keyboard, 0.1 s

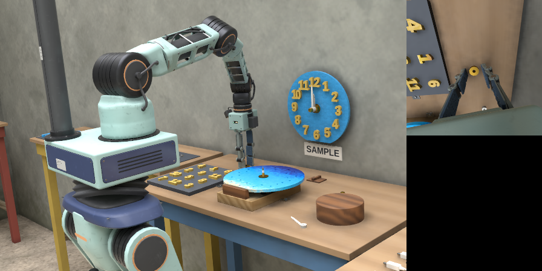R 109 512 1848, -1 100 0, 62 1 79, 41. Base. Camera 535, -2 21 98, 100 8 0

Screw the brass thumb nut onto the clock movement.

> x40
